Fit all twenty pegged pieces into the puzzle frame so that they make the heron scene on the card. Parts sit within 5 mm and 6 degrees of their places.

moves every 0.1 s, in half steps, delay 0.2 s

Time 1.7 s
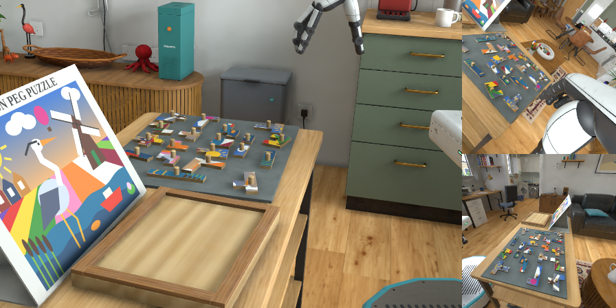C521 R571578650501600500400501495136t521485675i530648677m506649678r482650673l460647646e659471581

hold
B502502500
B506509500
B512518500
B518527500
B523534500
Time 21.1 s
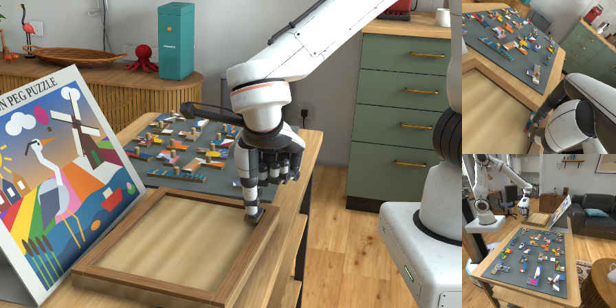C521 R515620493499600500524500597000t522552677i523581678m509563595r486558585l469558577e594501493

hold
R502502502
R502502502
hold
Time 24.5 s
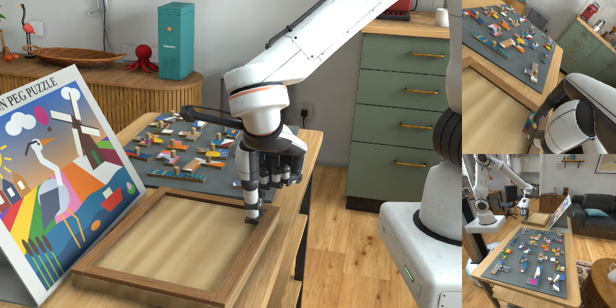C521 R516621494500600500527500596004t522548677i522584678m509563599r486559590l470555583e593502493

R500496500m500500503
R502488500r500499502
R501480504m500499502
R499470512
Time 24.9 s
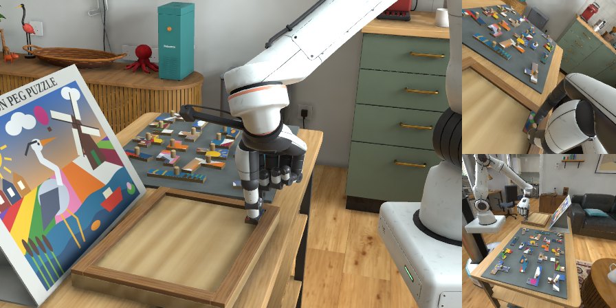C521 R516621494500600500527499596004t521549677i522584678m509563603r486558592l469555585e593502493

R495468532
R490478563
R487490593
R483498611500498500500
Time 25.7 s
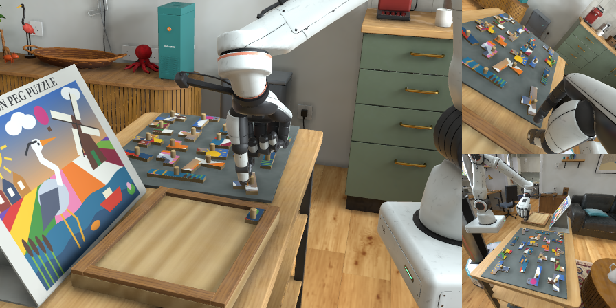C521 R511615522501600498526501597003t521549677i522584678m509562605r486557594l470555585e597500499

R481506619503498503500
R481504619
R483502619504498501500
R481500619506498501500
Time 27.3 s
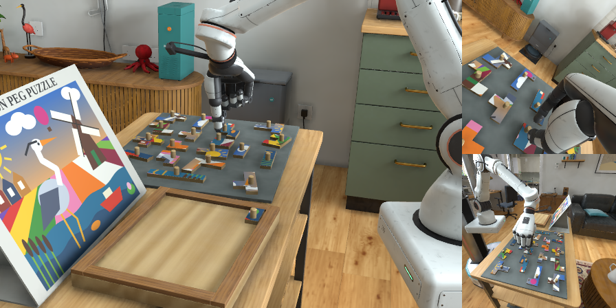C521 R497620609501600499520501598003t521549677i522584678m509562605r486557594l470555585e575511526

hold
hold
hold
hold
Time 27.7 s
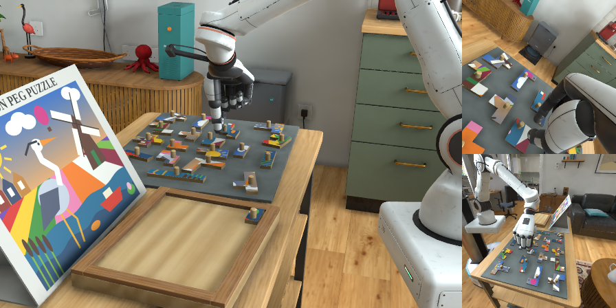C521 R497620609501600500521500598003t521549677i522584678m509562605r486557594l470555585e575512526

R485492501
R470488504
R468492505
R476500505
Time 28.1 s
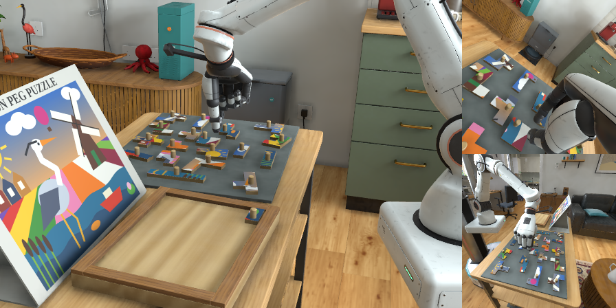C521 R496620609500600500521500598003t521549677i522584678m509562605r486557594l470555585e574512526

R487504501
R496506499
hold
hold
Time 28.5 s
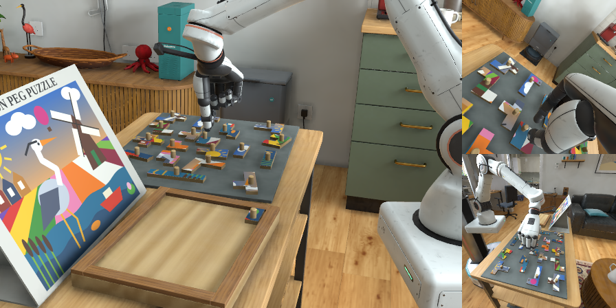C521 R490620610501600500521500598003t521549677i522584678m509562605r486557594l470555585e570515528

hold
R496498501
R487498501
R489498502
R494498501
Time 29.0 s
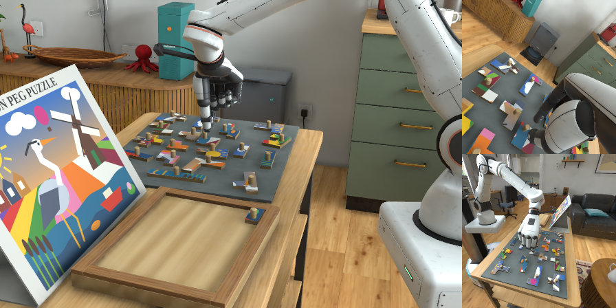C521 R490620610501600500521500598003t521549677i522584678m509562605r486557594l470555585e570515528

hold
hold
hold
R502502498
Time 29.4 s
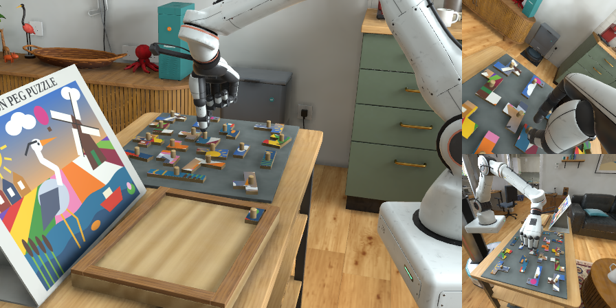C521 R488620610501600500521500598003t521549677i522584678m509562605r486557594l470555585e568516529

R500508498500502500500
R500518498
R502524500
R502520500
R502510498
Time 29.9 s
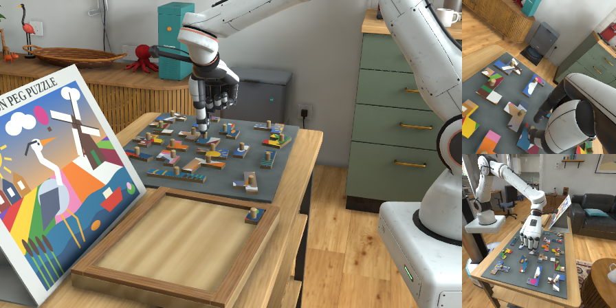C521 R487622610501600500521500598003t521549677i522584678m509562605r486557594l470555585e567517529

R502502498
hold
hold
hold
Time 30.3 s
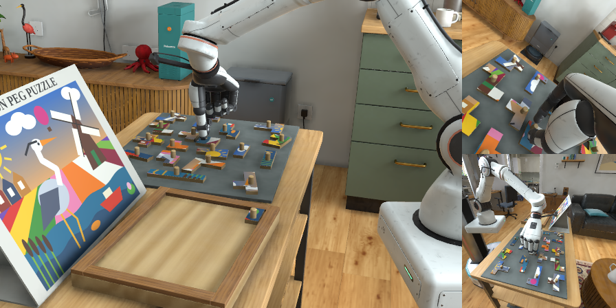C521 R488626610501600500521500598003t521549677i522584678m509562605r486557594l470555585e567518530

Rt500506500i500495500
hold
Rt500506500i500495500
Rt500503499i500498499
Rt501505498i501495498m500500497r500500497l501501497
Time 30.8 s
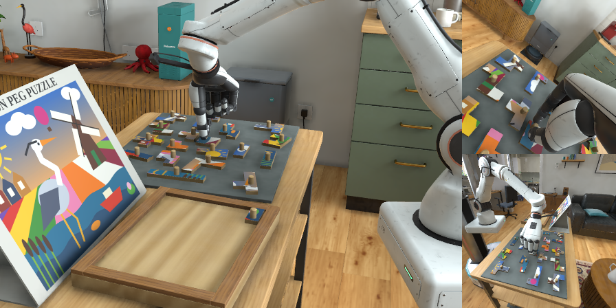C521 R488626610501600500521500598000t521552677i522582679m509562605r486557594l470555585e567518530

Rm500499495r500500496l501501496
Rt501507498i501493498r500500496
Ri501494499m500500495r500500496l500500496
R500492498
R500486498m500501497r500501497l500501497
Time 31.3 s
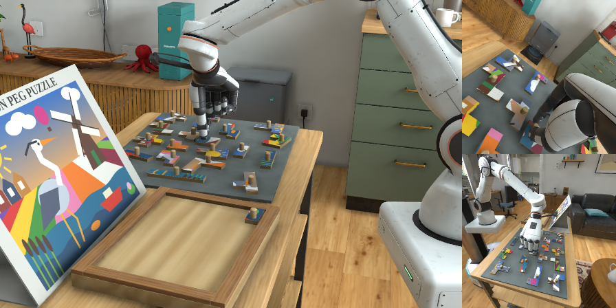C521 R488626610501600500521500598000t521552677i523581678m509561601r486557590l470556581e567518530

R502474498
R502464498m500501498r499502498
R502464500
R502478498
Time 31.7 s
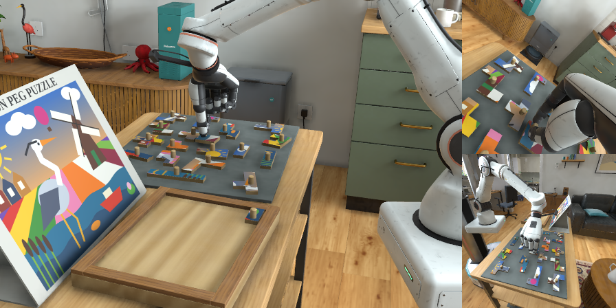C521 R488623610501600500522500598000t521553677i523581679m509562597r486558586l469557578e567517529

R502490498
hold
hold
hold
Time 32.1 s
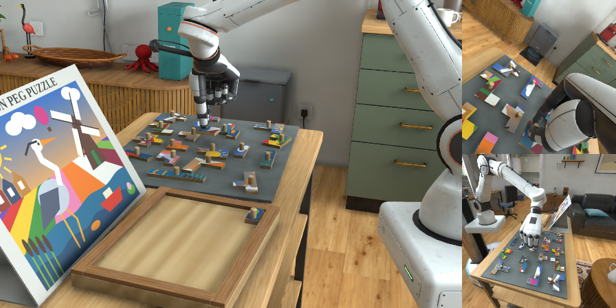C521 R488618610501600500521500598000t521553677i523581679m509563596r486559585l469557577e569516528

R495490495500492500500
R487484487500482500500
R479486477500472500500
R474492471500464502500
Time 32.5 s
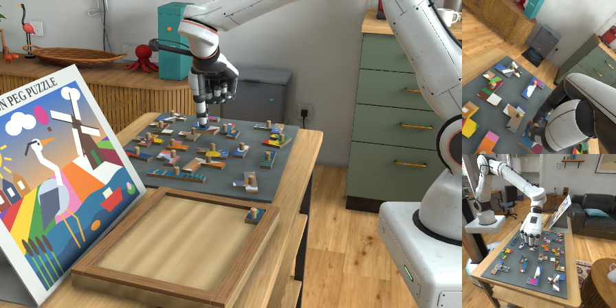C521 R486617610501600500517500598000t521553677i523581679m509563596r486559585l469557577e569516528

R469494464502454502500
R467496456502446502500
R468496450500444502500
R472496451500444502500
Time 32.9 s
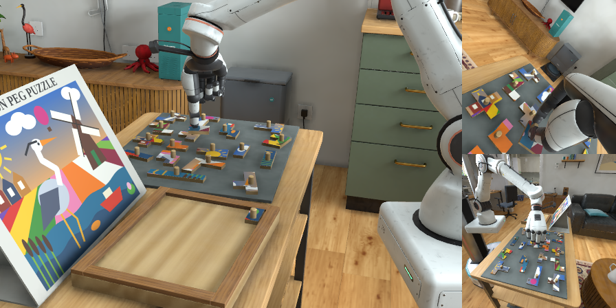C521 R481616604501600500493500600000t521553677i523581679m509563596r486559585l469557577e572513525

R477496448500444502500
R482496445500444502500
R487498442498444502500
R490498444497446503500
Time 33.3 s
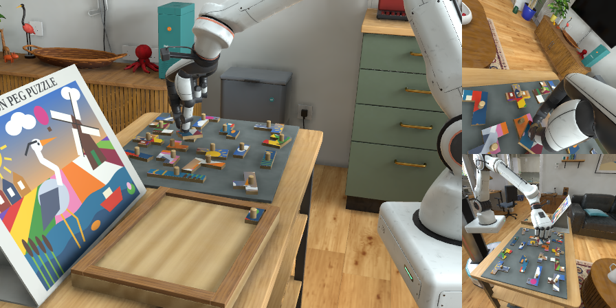C521 R474616592501600501447500585000t521553677i523581679m509563596r486559585l469557577e578509522

R494498445497450503500
R499496449498454502500
R501498449498456502500
R501498451497460503500
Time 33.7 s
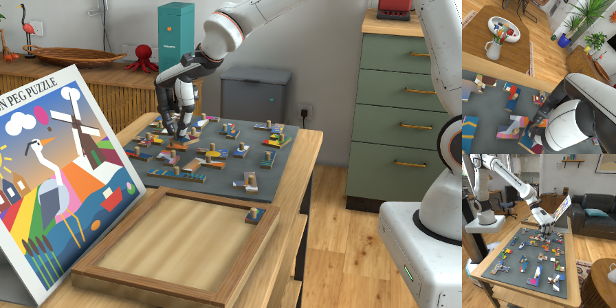C521 R472616580501600502419500559000t521553677i523581679m509563596r486559585l469557577e582506519

R505498450496460501500
R508496448496458501500
R510494445496456501500
R514494438496452501500
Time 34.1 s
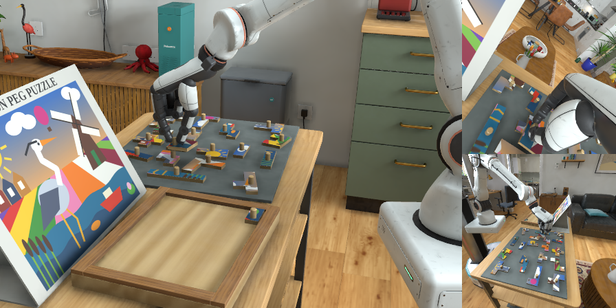C521 R472616570501600502405500531000t521553677i523581679m509563596r486559585l469557577e586505518

R518490430498448502500
R523486425498446502500
R526486420496444501500
R531484417496444499500
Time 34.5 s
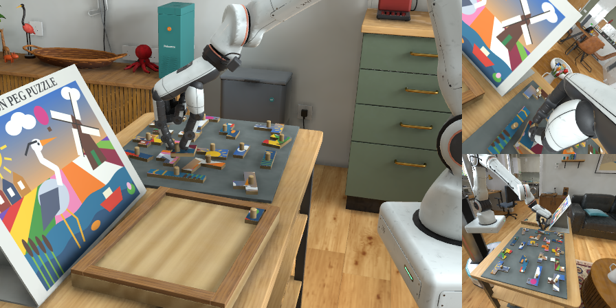C521 R475615556500600503400500495000t521553677i523581679m509563596r486559585l469557577e589504517

R538486414496444499500
R543490409496442499500
R545492410495444497500
R550496407495444497500t501505499i501493498r500500499
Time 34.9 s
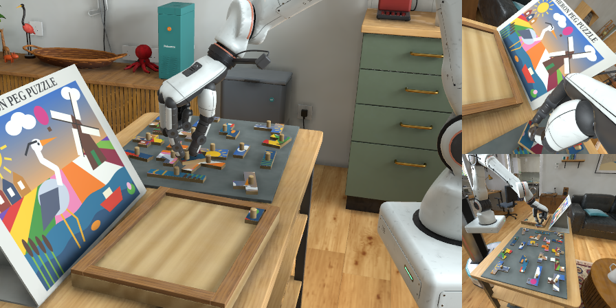C521 R482612538498600502411500454000t521553677i523581679m509563596r486559585l469557577e592502514

R555498404497442497500
R559500403497442497500
R564500400497442495500
R560500409497450497500
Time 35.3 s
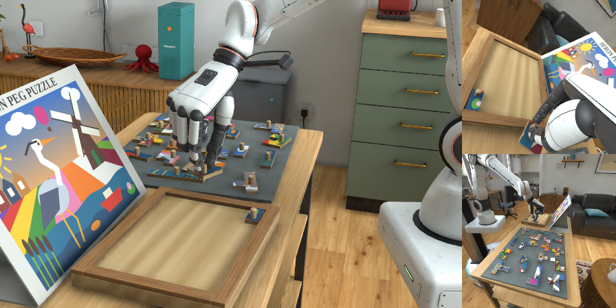C521 R493611518498600502438500422000t522552677i523581679m509563596r486559585l469557577e595501510

R553504420497458497500
R543510438497466495500
R532516456497476495500
R518522475497488497500
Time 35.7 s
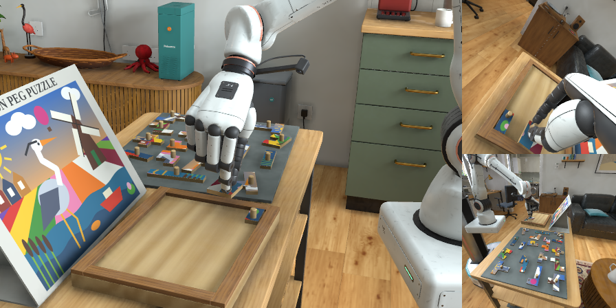C521 R505612499498600501469500405000t522552677i523581679m509563596r486559585l469557577e599500507

R508526492
R502520498
R502512500
hold
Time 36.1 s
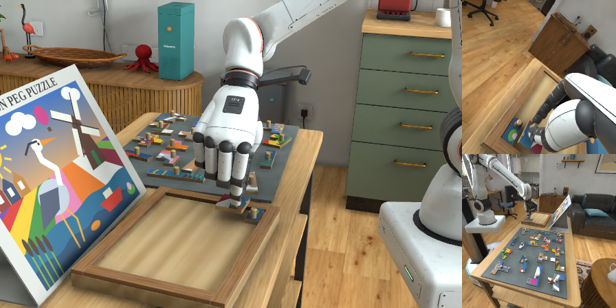C521 R508617495499600500477500403000t522552677i523581679m509563596r486559585l469557577e598500506

hold
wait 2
R502500502500498500500
R503502505
R503506503500498500500
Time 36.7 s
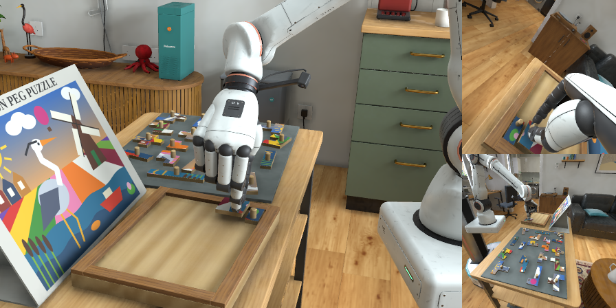C521 R508618495500600500477500403000t522552677i523581679m509563596r486559585l469557577e597501507

R502508500
R500510500
R502508500
R507504504
